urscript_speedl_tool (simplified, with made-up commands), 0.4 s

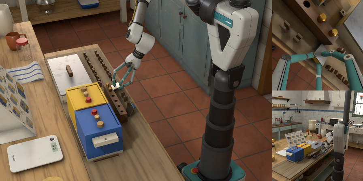R -115 1181 1731, -50 86 -6, -53 -25 81, 22, tips 0 -14 199, 16 9 199, -15 13 201. Base. Camera 1212, -1 57 82, 100 2 0

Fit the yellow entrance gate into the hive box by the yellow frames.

speedl(in_tool([0.064, 0.038, -0.126, 0.01, -0.01, 0.04]), a=5)
rq_move(243)
set_thumb([0.000, 0.000, 0.000])
set_index([0.000, 0.000, 0.000])
set_middle([0.000, 0.000, 0.000])
set_base([0.000, 0.000, 0.000])
